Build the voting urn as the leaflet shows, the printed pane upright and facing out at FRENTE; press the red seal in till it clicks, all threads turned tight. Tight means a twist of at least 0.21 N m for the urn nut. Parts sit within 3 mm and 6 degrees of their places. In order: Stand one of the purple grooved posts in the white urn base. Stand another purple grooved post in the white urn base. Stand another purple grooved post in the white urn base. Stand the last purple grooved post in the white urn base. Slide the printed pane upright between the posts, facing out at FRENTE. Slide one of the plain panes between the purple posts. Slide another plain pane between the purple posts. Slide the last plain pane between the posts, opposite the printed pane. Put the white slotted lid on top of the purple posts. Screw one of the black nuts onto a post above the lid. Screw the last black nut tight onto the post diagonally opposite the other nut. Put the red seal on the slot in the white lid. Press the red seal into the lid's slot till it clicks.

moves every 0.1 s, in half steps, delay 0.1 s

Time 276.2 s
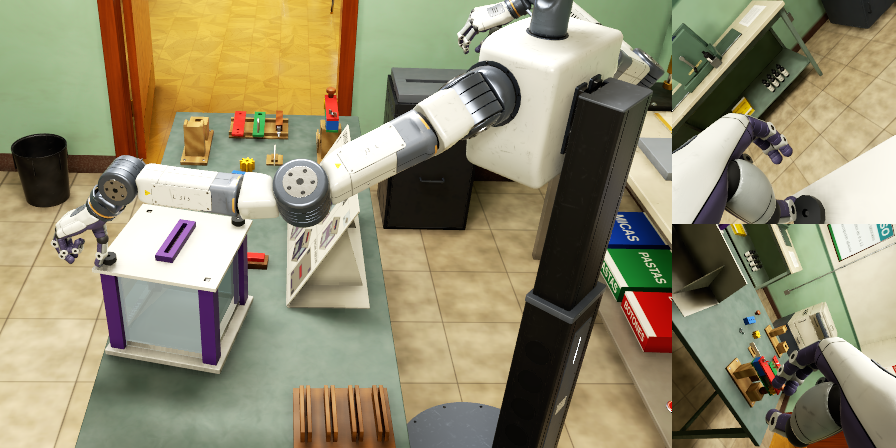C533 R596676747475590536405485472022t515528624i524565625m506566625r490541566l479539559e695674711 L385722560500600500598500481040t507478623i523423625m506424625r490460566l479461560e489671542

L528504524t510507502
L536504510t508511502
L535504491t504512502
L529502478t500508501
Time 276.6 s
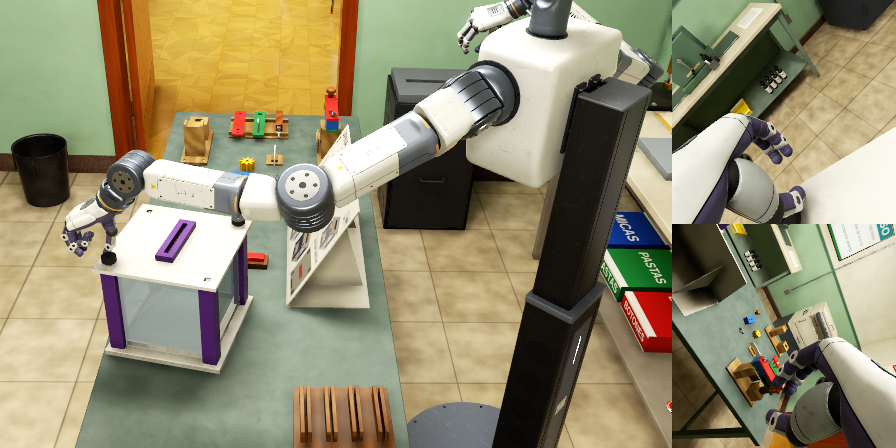C533 R596676748475590535405485472022t515528624i524565625m506566625r490541566l479539559e695674711 L389722565500600500598500481039t519477624i523423625m506424625r490460566l479461560e492672538

L517502472t497502500
L514502474t495500500
L521504481t494499500
L524504489e517482464
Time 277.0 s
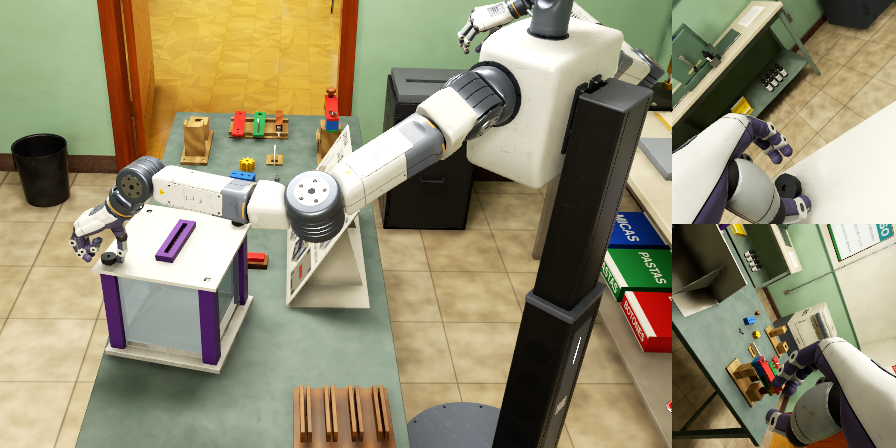C533 R596676747475590536405485472022t515528624i524565625m506566625r490541566l479539559e695674711 L393722561500600500598500481046t520484625i523423625m506424625r490460566l479461560e495671531

L517504496t496499499
hold
hold
L500504500
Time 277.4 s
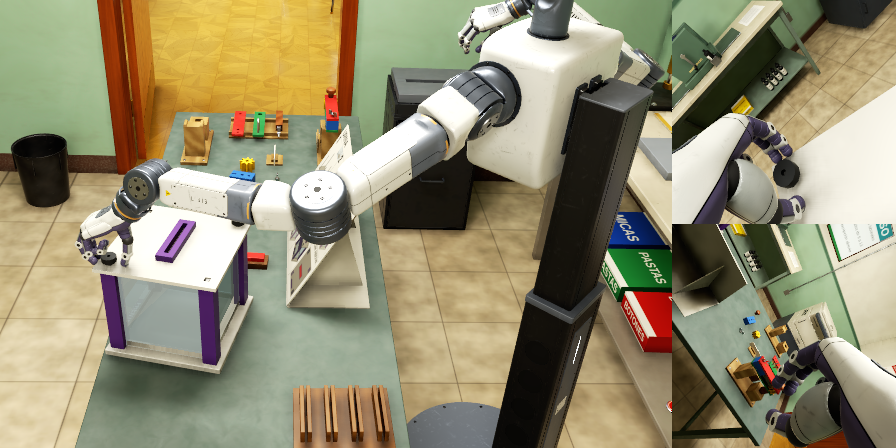C533 R596676747475590536405485472022t515528624i524565625m506566625r490541566l479539559e695675712 L396722559500600500598500481044t514482624i523423625m506423626r490460566l479461560e497668526

Lt500496501i500505500m500505500
Lt501489501i500512500m500506500
Lt502489500m500501499
Lt502491498i500503499m500506498r500500499l500500499
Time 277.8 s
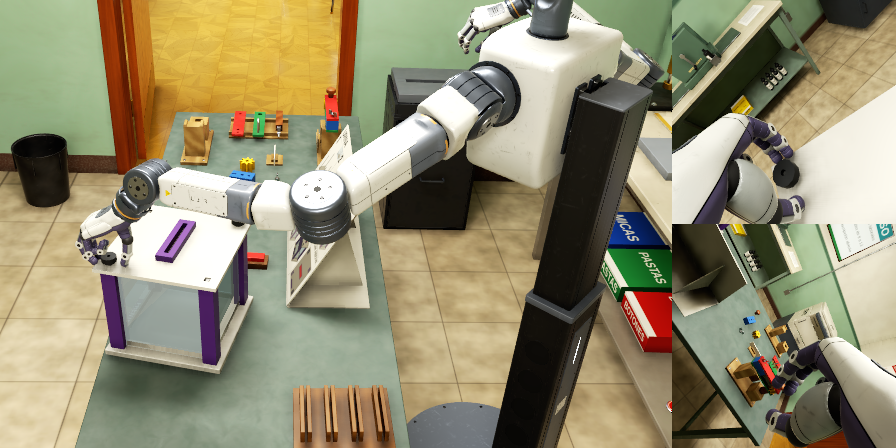C533 R596676747475590536405485472022t515528624i524565625m506566625r490541566l479539559e695675712 L396722559500600500598500481041t513480625i524426626m506423626r490460566l479461560e497668526

Lt501500499i499500499m500503499l500500498
Lr500499498
hold
hold
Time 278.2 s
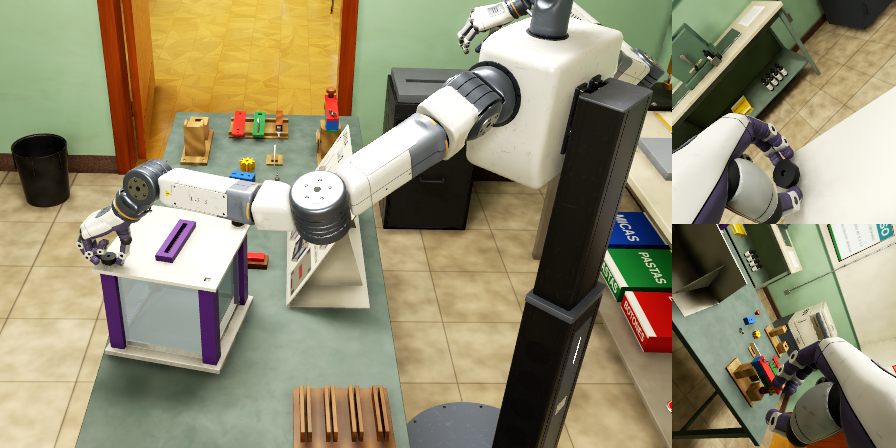C533 R596676747475590536405485472022t515528624i524565625m506566625r490541566l479539559e695675712 L396722559500600500598501481032t515474624i523426625m506428625r490460564l478461558e498668526

Ll501499499
L499502498500512500500
L499502498500526500500t500499499i500503499r500500499
L500502500500546500500t500498499m500501499
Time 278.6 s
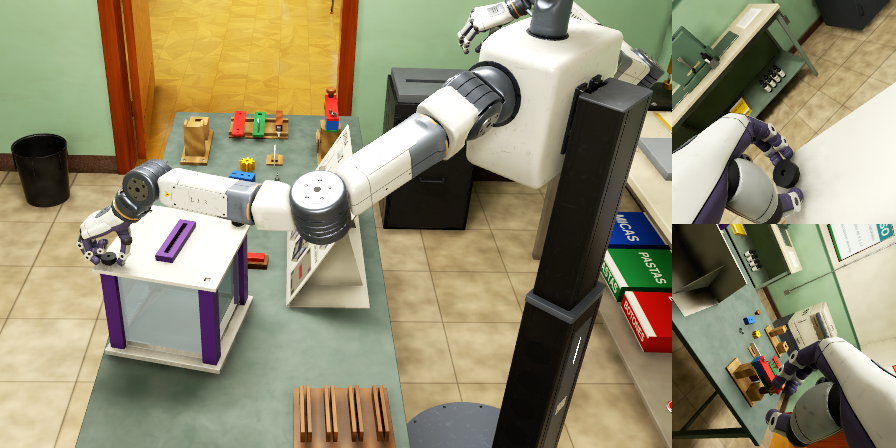C533 R596676747475590536405485472022t515528624i524565625m506566625r490541566l479539559e695675712 L396722559500600500598500479033t515475624i523426626m506428625r490459564l479460557e498668526

L501502502500560500500t500497499i500505499
L501500502500568500500t500496499m500501499l500500499
L503500501502568499500t500496500i500508499m500501500r500500499
L504500502502558499500t500495499m500502500
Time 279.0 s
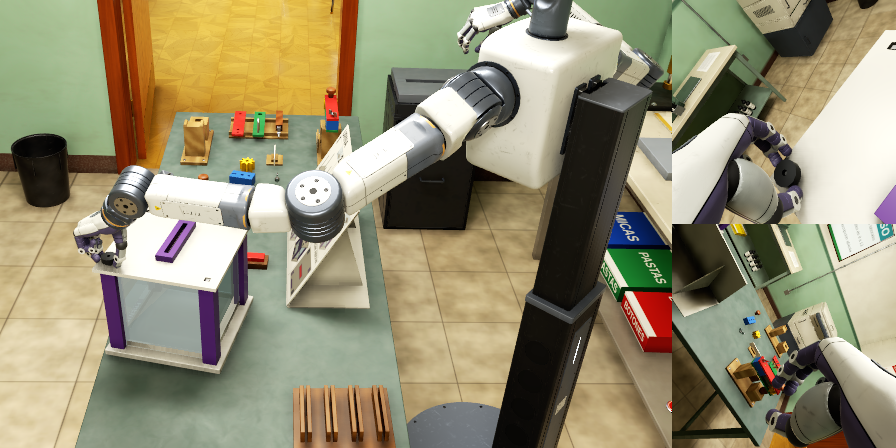C533 R595676747475590536405485472022t515528624i524565625m506566625r490541566l479539559e695675712 L396722559499600500585500447033t516473623i522422626m506429624r490459563l479460557e496670530

L506500506502544499500t500494499i501511499
L509500506499526498500t500494498i501512498m500502499r500500499
Lt500492498i502514498m500502499l500500499
Lt500491498
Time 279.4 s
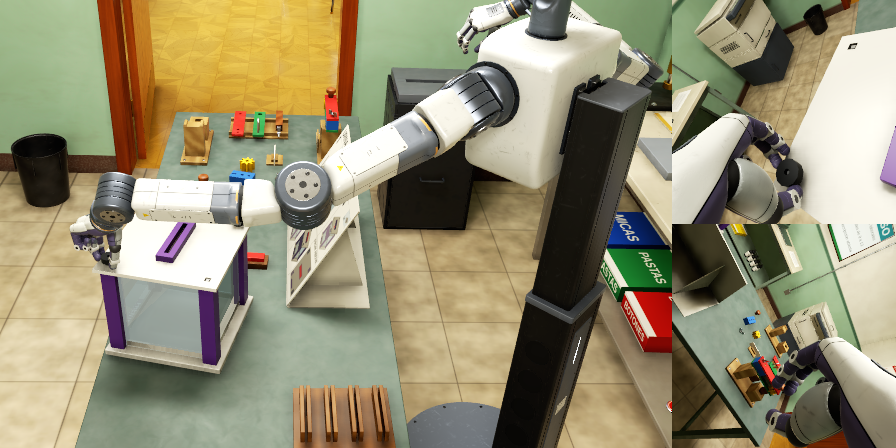C533 R595676747475590536405485472022t515528624i524565625m506566625r490541566l479539559e695675712 L395722558499600500566501425032t516472623i520419626m506431623r490459562l479460556e491669538

Lt500491498i503515498m500502500
Lt500490498i502516498m500502500r499499499
Lt500490497
Lt500494498i502514498m500499500r500500501l500500501
Lt499503500i502510499m500495501r500500502l500500502
Lt499508501i502508499m500493502l500500503
L509500506501502497500t499509502i503508500m500494502r500500502l500500502
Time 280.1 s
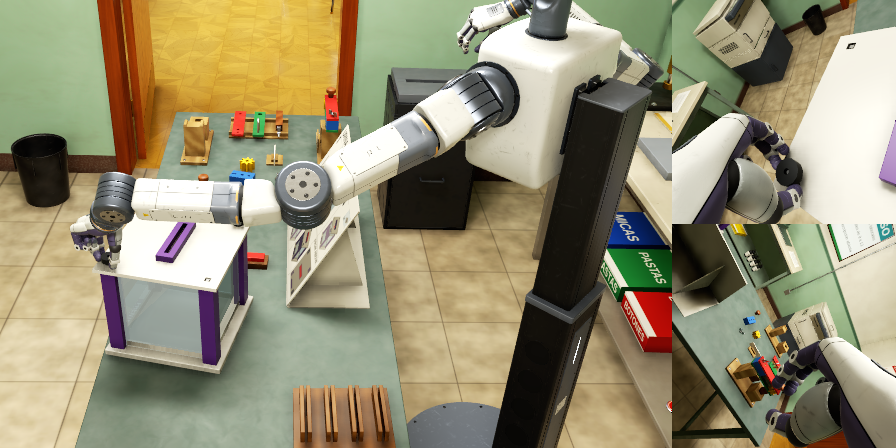C533 R595676747475590536405485472022t515528624i524565625m506566625r490541566l479539559e695675712 L395722558499600500566501425031t516472623i520419626m506432623r490459562l478460556e491669538

L508500504499490498500t499509502i503509500r500500502l500500502
L508500502499472498500t500498501i504502500m500502500r500501503l501501501
L509502499499450498500t501487498i502505499m500506499r500501500l501500499
L506502498501432497500t502479494i501508498m500510497r500500497l501500497
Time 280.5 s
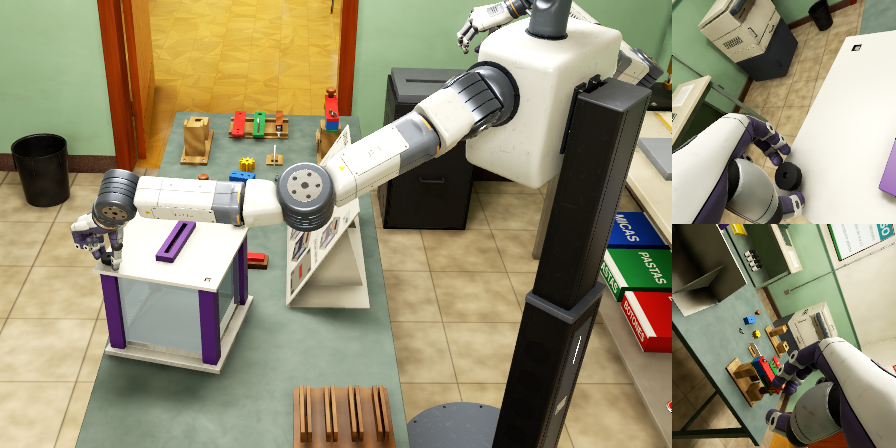C533 R596676747475590535405485472022t515528624i524565625m506566625r490541566l479539559e695675712 L395722559499600499572500430041t515479624i522419626m506427625r490459564l478460559e492670535

L503502501502420499500t502486496i500508499m500506498r500500497e530502458
L501502504501414502500t501494499i500506500m500503500r500500497l501500498e522524483
L499500503498408501500t500502501i500500501m500500501r500500497l501499498e516542509
L498500501498404501500t500505501i500496500m500499501l500499498
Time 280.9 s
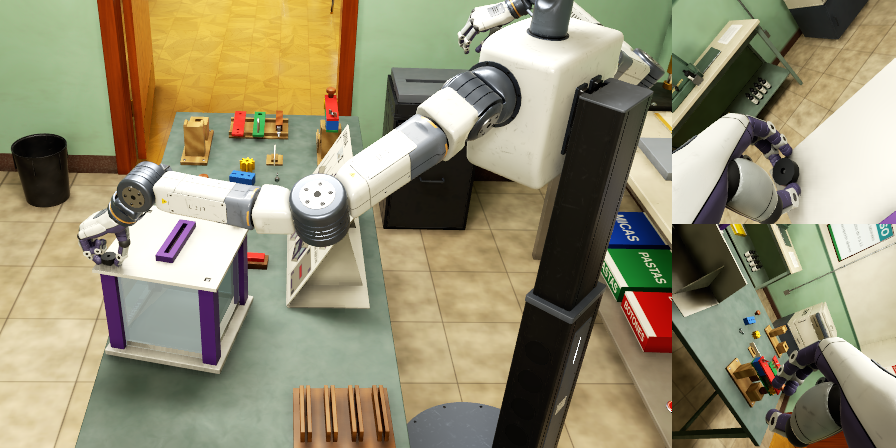C533 R596676747475590536405485472022t515528624i524565625m506566625r490541566l479539559e695674712 L397722559500600500596500473027t515470623i523424625m506432624r490460562l479460556e498671527

L497502499500400500500i500496500r500499500l499500500
L499502498500400500500r500500502l500501502
L500502500499406498500t500508501i500505500m500495501r500500506l500501505
L500502500499416498500i500506500m500494501
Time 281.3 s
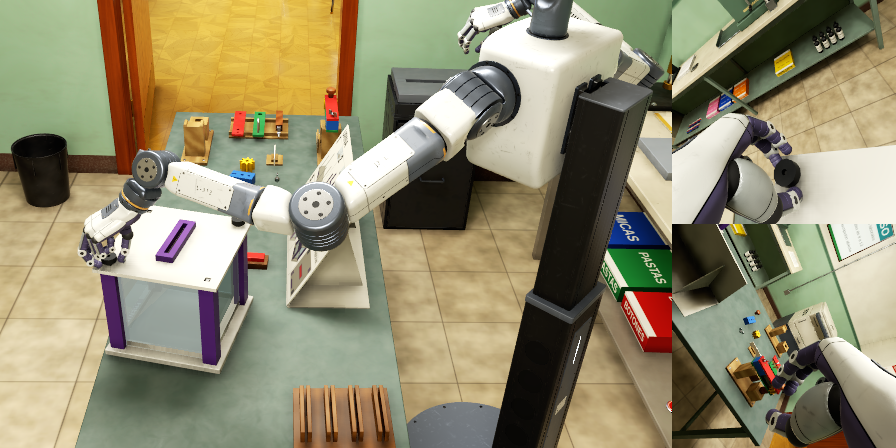C533 R596676747475590536405485472022t515528624i524565625m506566625r490541566l479539559e695674712 L396722559500600501593500535033t515474624i523420625m506431625r490459561l478460555e497678534

L499502503499434498500m500494501r500501503l500501502
L501502502499452498500i500503500m500496500r500500501l500500501
L500502500499472498500t501500500i500502500m500497500
Li500501500
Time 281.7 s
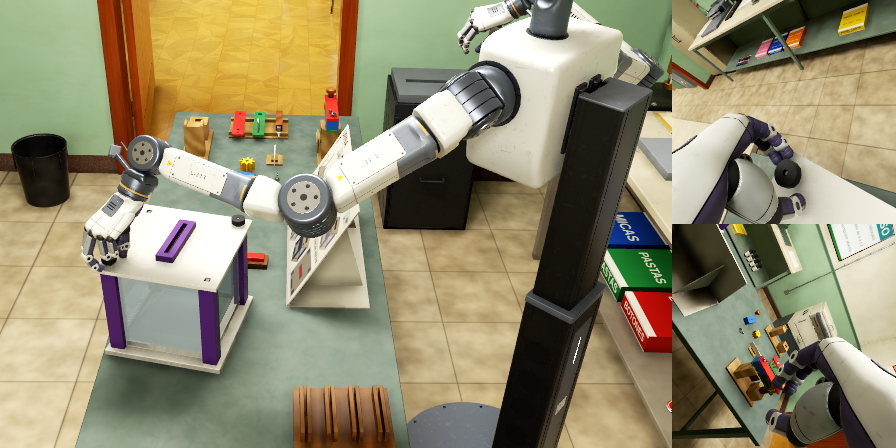C533 R596676747475590536405485472022t515528624i524565625m506566625r490541566l479539559e695674712 L396722559499600501568500574040t515481625i523426625m506425625r490460566l478461559e492680547

Lm500499500
Lt500499500i500499500m500502500
hold
Lt500490500i500505500m500509500
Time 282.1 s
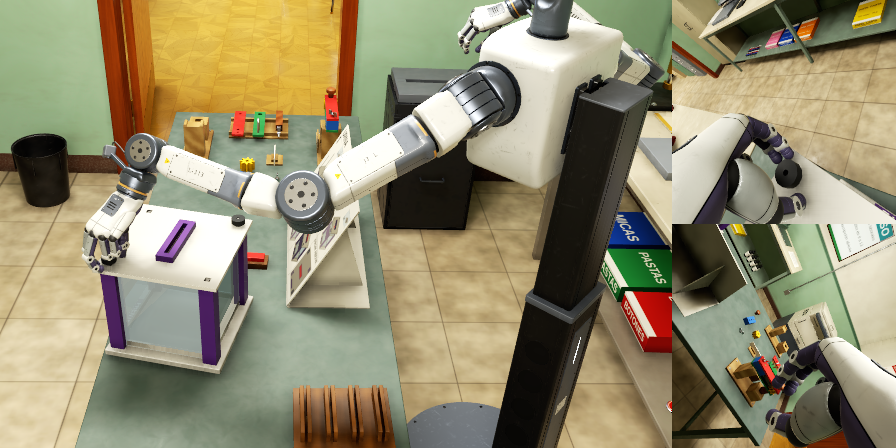C533 R596676747475590536405485472022t515528624i524565625m506566625r490541566l479539559e695674711 L396722559500600500564500577040t515480625i524427625m506424625r490460566l478461559e491680549

L500502500t500489500i500510500m500512500
Lt500495499i500503499m500502499
Lt502477493i499512497m499510496r500500498l501500498
Lt504464483i497519493m499515492r500500497
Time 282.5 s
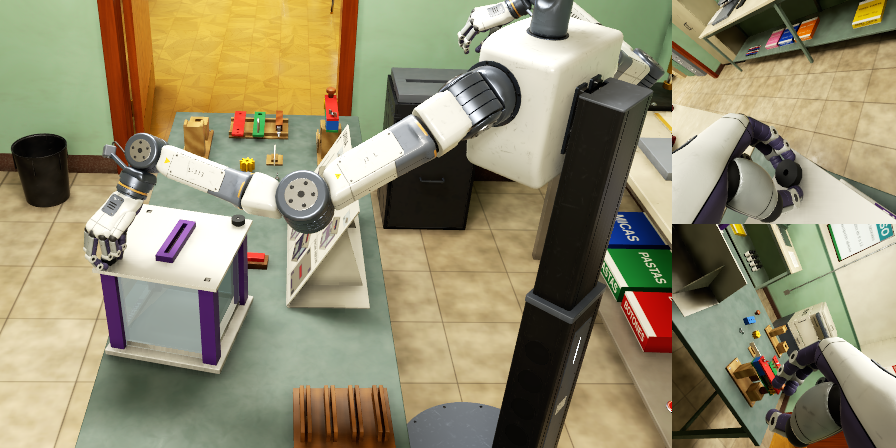C533 R596676747475590536405485472022t515528624i524565625m506566625r490541566l479539559e695674711 L396722559500600500564500577026t515473624i524432625m506432625r490460566l478461559e491680549

Lt505458479i497523492m499519492l501499497
Lt505460479r500500497
Lt505460479i497525491m500517493r500500497l501500498
Lt505464482i497523492m500514494l500500498
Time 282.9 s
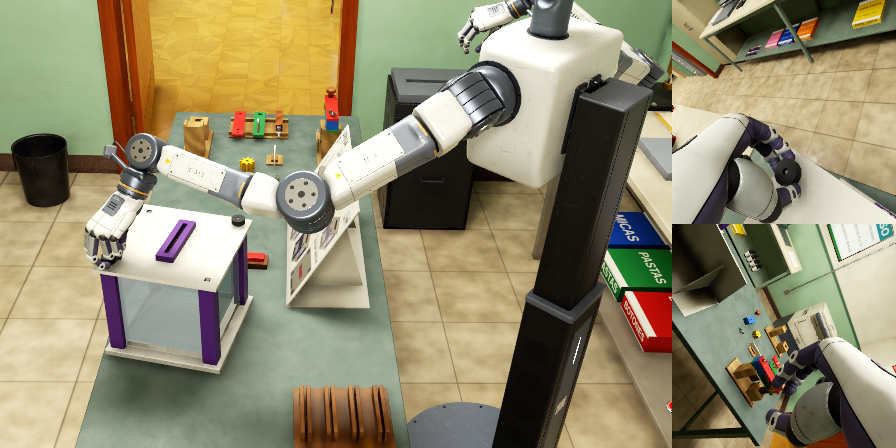C533 R596676747475590535405485472022t515528624i524565625m506566625r490541566l479539559e695674711 L397722559500600500564500577019t515469623i524433625m505437623r490460562l479460556e491680549

Lt505461480i497524491m500516493r500500497l500500498
Lt505464482i497522492m499514494l500500498
Lt505467485i497520494m500512495r500499497l500499498
L499502498500504500500t504470487i497518494m500511496l500499498
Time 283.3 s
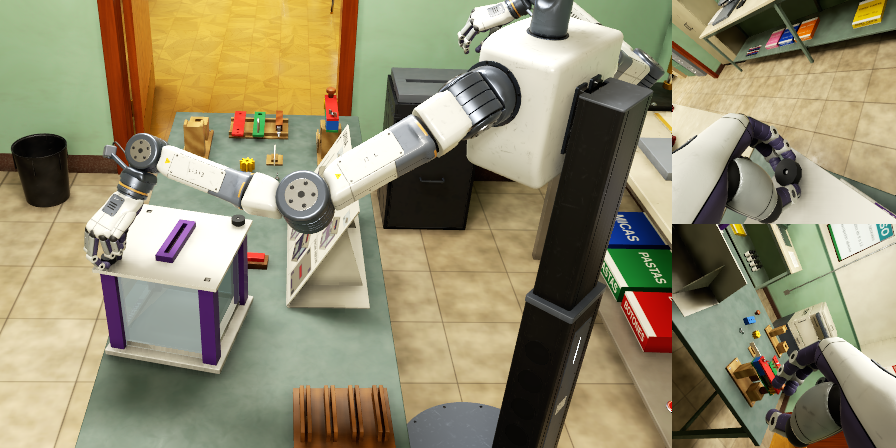C533 R596676747475590536405485472022t515528624i524565625m506566625r490541566l479539559e695674711 L397722559500600500564500577019t515469624i524433625m505437623r490460559l479460554e491680549

L499502498500516500500t504473489i498517495m500509497r499499498l500499498
L499502498500530500500m500509496r499499498
L499502498500542500500t504475490i498516495l500499499
L498502501500546500500t504476491i497515496m500508497r500499499
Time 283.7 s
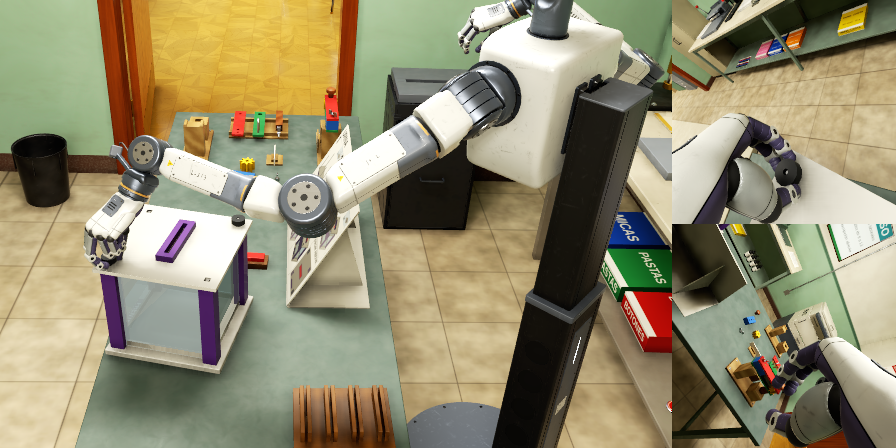C533 R596676747475590535405485472022t515528624i524565625m506566625r490541566l479539559e695674711 L397722559500600500573500568019t515469624i525433625m506436624r490458557l478459551e492680546

L498502501502542499500t504477492r500498499
L498502501502530499500t503478492i497514496m500507497
Lt503477491i498515495
L499502503500506500500t502479493i498514496
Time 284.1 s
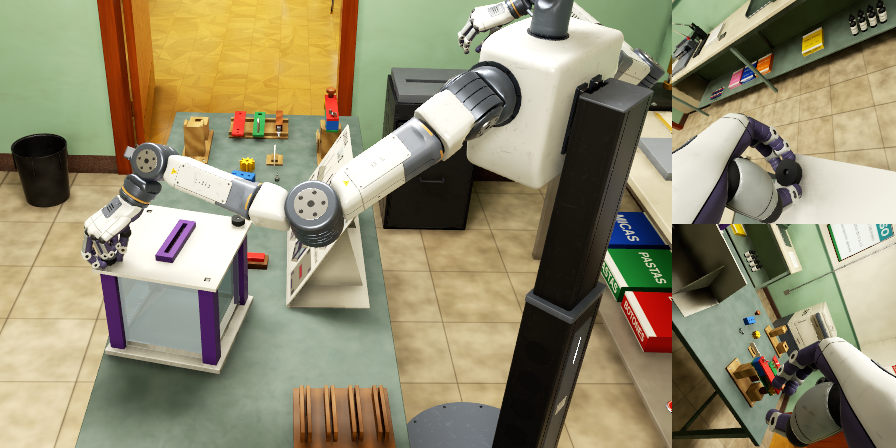C533 R596676747475590536405485472022t515528624i524565625m506566625r490541566l479539559e695674711 L396722559500600500587500548020t516470624i523433626m506437624r490457556l478458551e495679539

Lt503474490i498516495m500509496
Lt504469487i498519494m499512495
Lt504468486
L498502501500510500500
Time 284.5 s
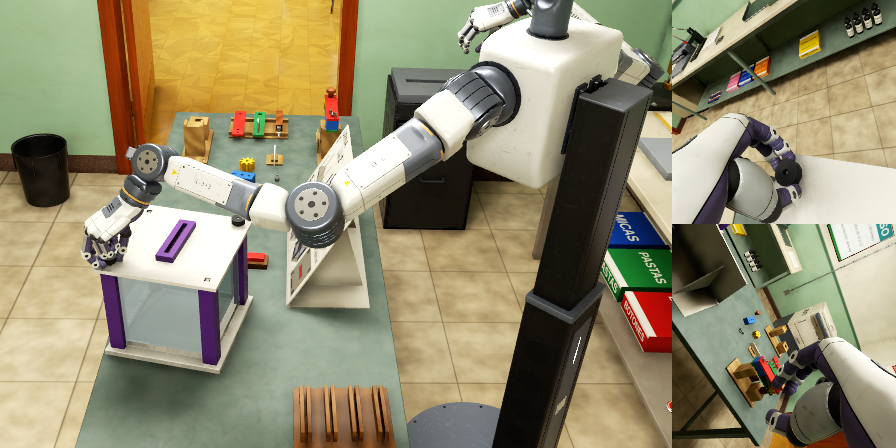C533 R596676747475590536405485472022t515528624i524565625m506566625r490541566l479539559e695674711 L396722559499600500588501547020t515470624i524433625m506437624r490457556l478458551e495679538

L498502501500522500500t504469487
L500502500500536500500
L498502501501546497500t505472488i497517494m501509496
L499502503501544497500t504476491i497515495m501507497
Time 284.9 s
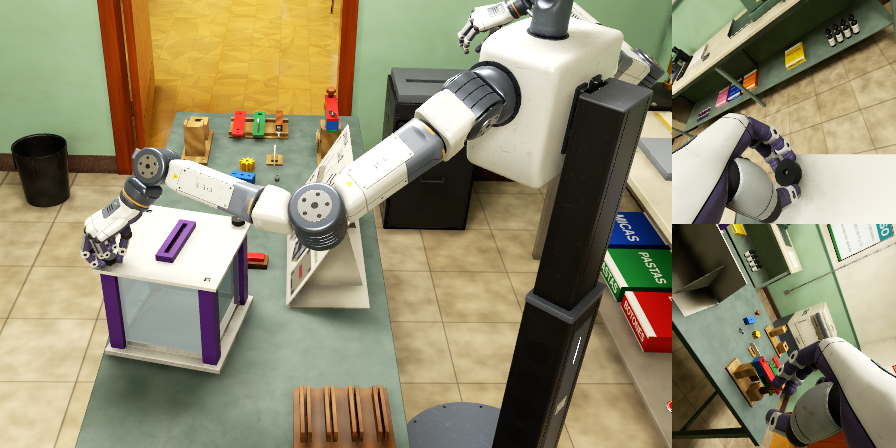C533 R596676747475590536405485472022t515528624i524565625m506566625r490541566l479539559e695674711 L396722559499600500595501532019t514469624i524434625m505437624r490457556l478458551e497678535

L501502502502536499500t504480493i498513496m501505498
L501502502500522500500t504477492i498514496m500507497
L499502503500510500500t504473490i498517495m500510496
Lt504471488i497518494m500511495
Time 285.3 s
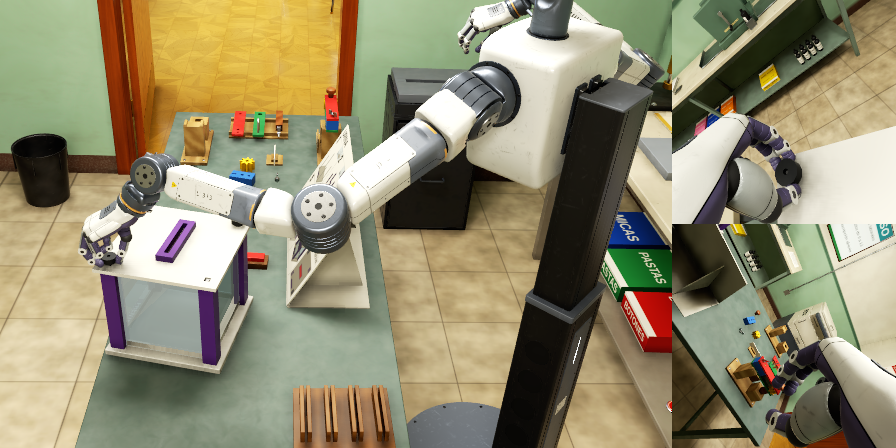C533 R596676747475590536405485472022t515528624i524565625m506566625r490541566l479539559e695674711 L396722558500600500599500512020t515470624i524433625m506436624r490457556l478458551e498677531

Lt505470487
Lt505471488
L499502503500504500500i498518494
L499502503500516500500t505470487m499511495
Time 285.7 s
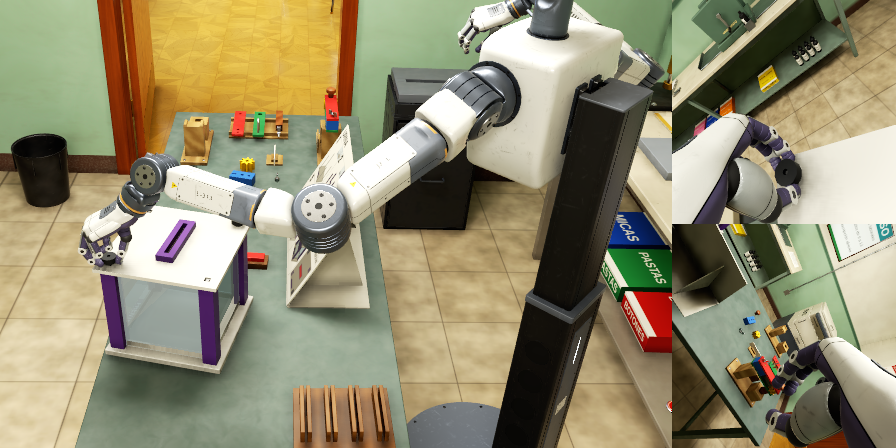C533 R596676747475590536405485472022t515528624i524565625m506566625r490541566l479539559e695674711 L396722559499600500599501511020t515469624i523433625m506436623r490457556l478458551e498677531

L499502503500528500500
L499502503502542499500
L499502503501546497500
L501502504499542498500
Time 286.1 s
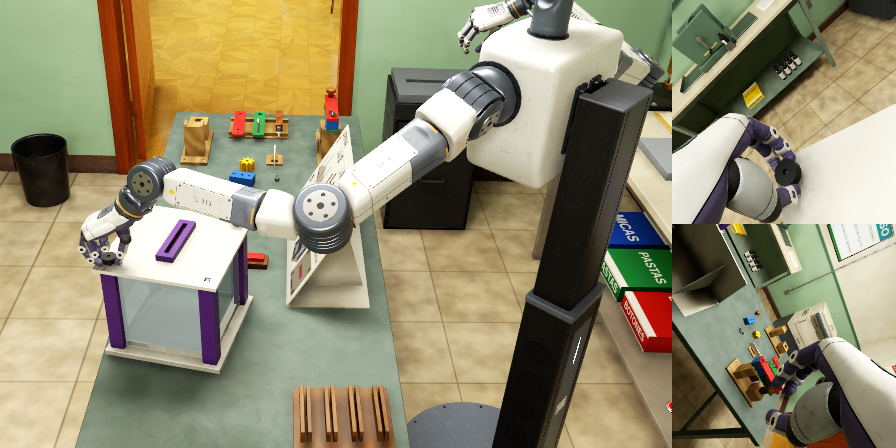C533 R596676747475590536405485472022t515528624i524565625m506566625r490541566l479539559e695674711 L396722558499600500599501490019t515469624i524433625m505437623r490457556l478458551e499676529

L501502504500530500500
hold
hold
Lt506471488
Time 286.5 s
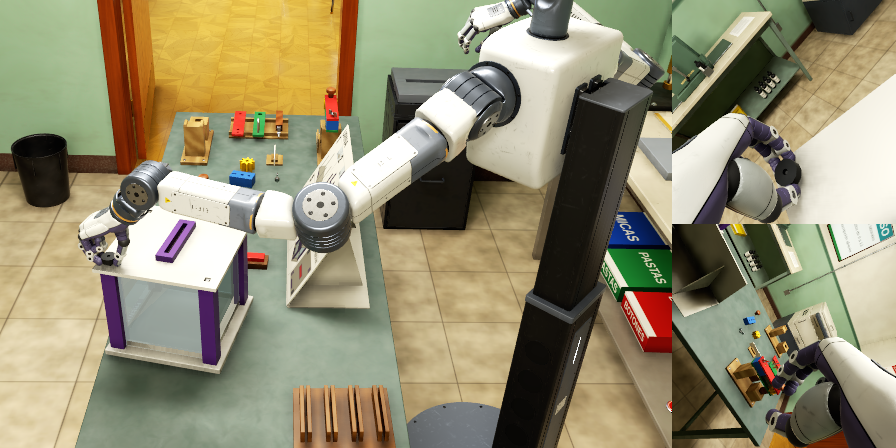C533 R596676747475590536405485472022t515528624i524565625m506566625r490541566l479539559e695674711 L396722558499600500596501473019t514469624i524433625m505437623r490457556l478458551e499675529

hold
L502502503499502498500
L502502503499510498500t505473489m501510496
L501502504499522498500
L502502506502536499500
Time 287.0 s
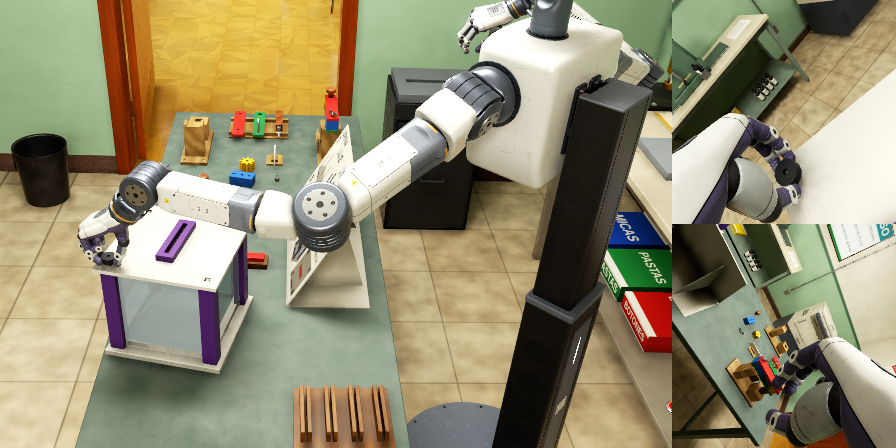C533 R596676747475590536405485472022t515528624i524565625m506566625r490541566l479539559e695674711 L396722558499600500595501469019t515469624i524433625m506437623r490457556l478458551e498675529

L503502505502546499500
L503502505502546499500
L503502505499536498500
L504502507499522498500
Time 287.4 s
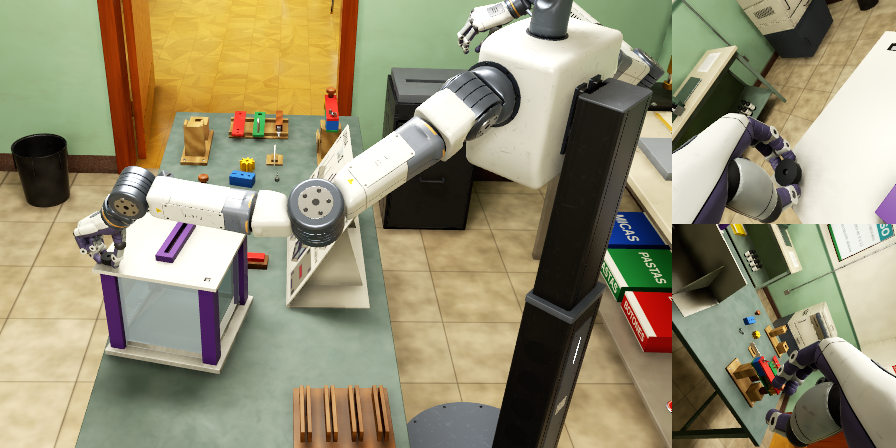C533 R596676747475590536405485472022t515528624i524565625m506566625r490541566l479539559e695674711 L396722558499600500583501445020t514469624i524433625m506436624r490457556l478458551e496674532

Lt506474490i498517495
hold
hold
Lt503484495i498510497m500506498
Lt500497500i499502500m500501500
